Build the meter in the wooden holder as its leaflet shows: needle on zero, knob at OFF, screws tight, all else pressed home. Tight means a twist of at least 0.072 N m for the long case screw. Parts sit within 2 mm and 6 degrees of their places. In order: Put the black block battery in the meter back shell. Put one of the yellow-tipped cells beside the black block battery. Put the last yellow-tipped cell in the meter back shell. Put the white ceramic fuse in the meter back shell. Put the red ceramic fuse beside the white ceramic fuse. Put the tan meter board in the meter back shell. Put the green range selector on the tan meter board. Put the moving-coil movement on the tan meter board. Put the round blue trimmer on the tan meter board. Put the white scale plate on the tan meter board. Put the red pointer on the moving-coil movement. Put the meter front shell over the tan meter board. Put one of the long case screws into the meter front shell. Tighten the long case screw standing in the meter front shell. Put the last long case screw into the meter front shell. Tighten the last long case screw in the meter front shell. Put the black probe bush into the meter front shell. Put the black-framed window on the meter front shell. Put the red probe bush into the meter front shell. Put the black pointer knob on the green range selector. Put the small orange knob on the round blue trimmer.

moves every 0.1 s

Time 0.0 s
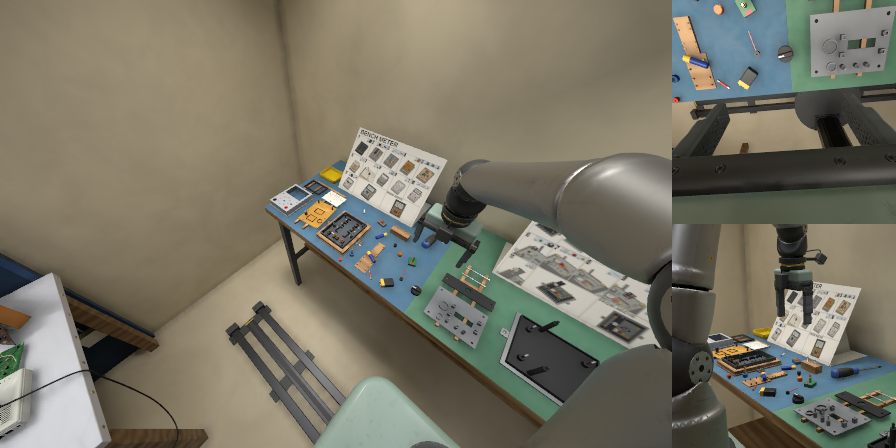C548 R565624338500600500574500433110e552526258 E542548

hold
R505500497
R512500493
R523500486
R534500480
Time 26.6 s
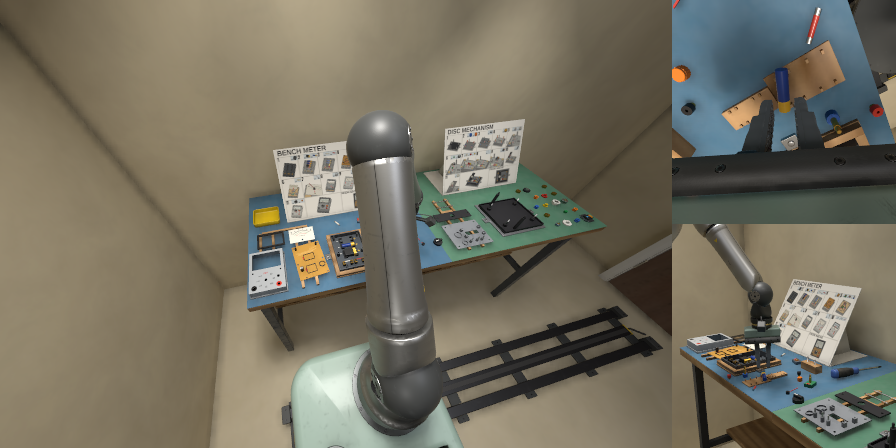C548 R552671377500600500480500402020e514545330 E486548

R503504500
hold
R500500500
hold
R500504500
R501513500
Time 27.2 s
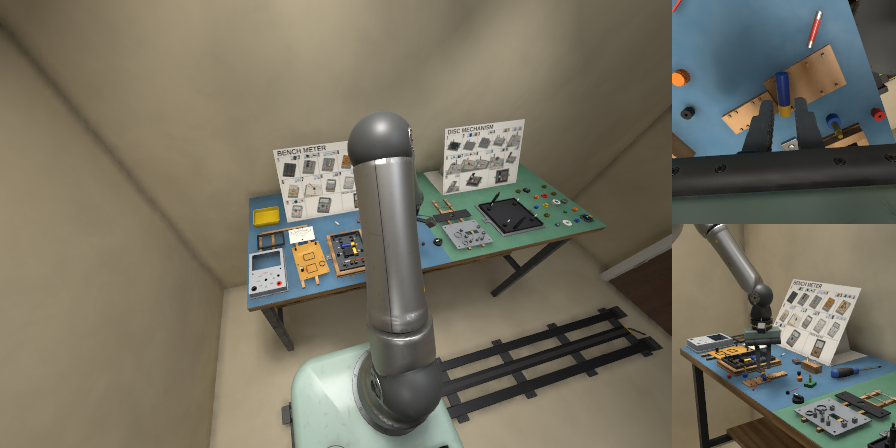C548 R553672377500600500479500402020e515546331 E486548

R501517500
R500515500
R500511500
R500508500
R500504500
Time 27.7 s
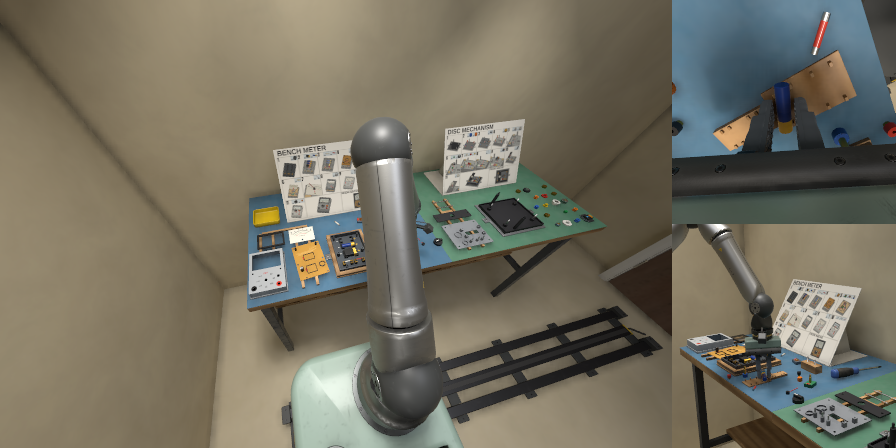C548 R553680376500600500479500402020e517550335 E486548

hold
hold
R500500500500501500480
hold
hold
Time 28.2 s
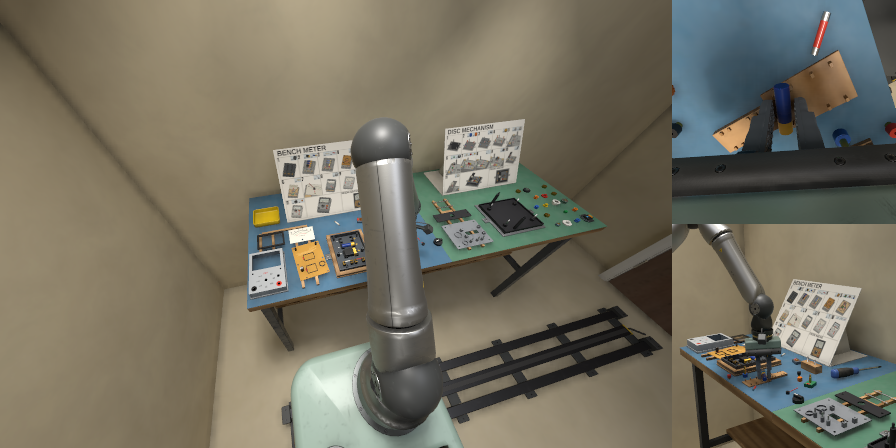C548 R553680376500600500479500402020e517550335 E486548

hold
hold
hold
R500499500
R500490500
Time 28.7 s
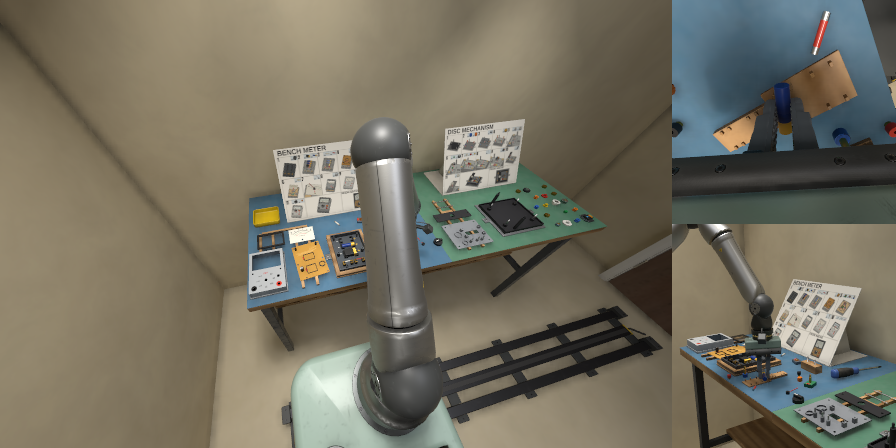C548 R553679376500600500479500402013e517550335 E486548

R499480500500497500500
R494473501500486500500
R488473503500473500500
R482483504500461500500
R479495505500453500500
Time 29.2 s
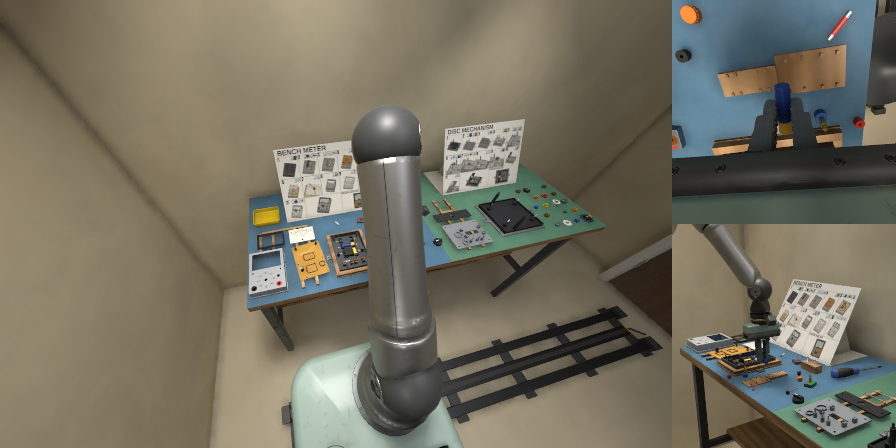C548 R547668378500600500527500404013e516542327 E486548

R479500506500450500500
R478500506500450500500
R478501506500450500500e503498499
R478501506500450500500e503499500
R478501506500450500500e505499500
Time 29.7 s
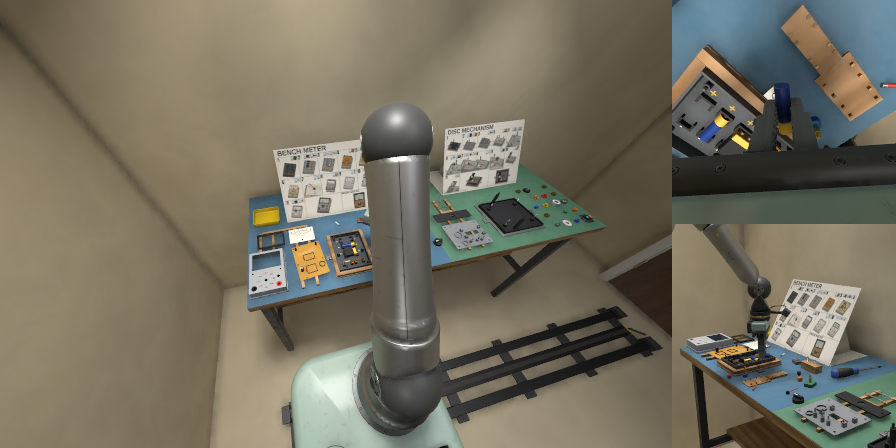C548 R535668381500600500595500468013e519540325 E486548

R478500506500450500500e506500500
R478501506500450500500e506500501
R478501505500449501500e506501502
R478500505500449501500e506501502
R477500506500450500500e507502503
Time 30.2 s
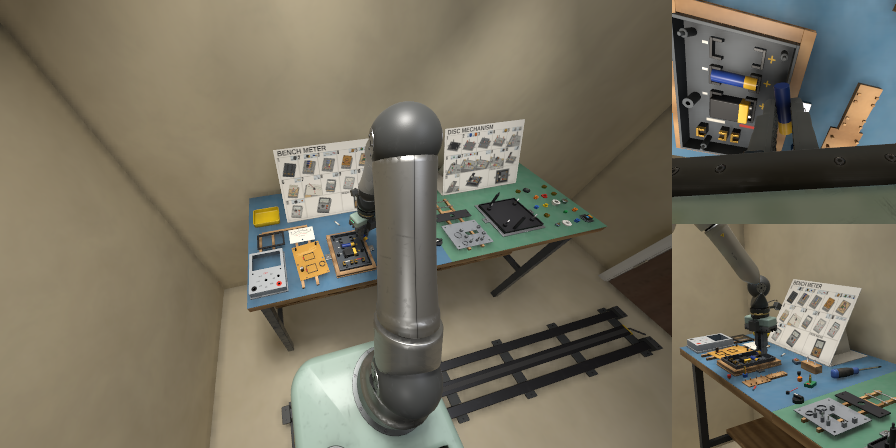C548 R523669384500600500579500561013e522541326 E486548

R477501506500450500500e507503504
R478501506500450500500
R479501505500450500500
R480501505500452500500
R482506505501460500500
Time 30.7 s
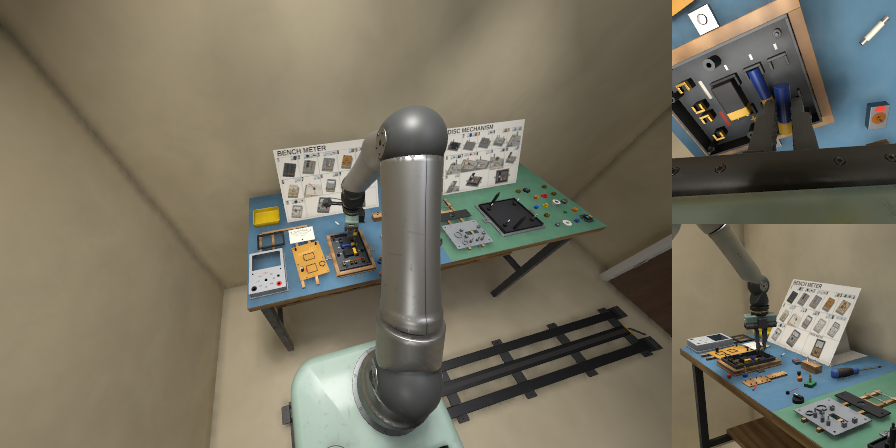C548 R511669387500600500497500600013e526543329 E486548

R486512504501469500500
R493516502500483500500
R498515501500495501500
R500509500
R500503499
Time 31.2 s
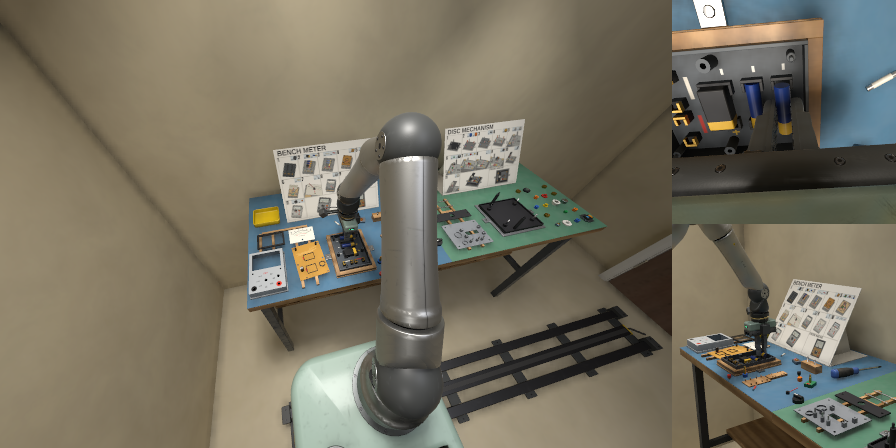C548 R508676388500600500476500597013e526547333 E486548

hold
hold
R501501500
R501502501
R500503501
R500503500
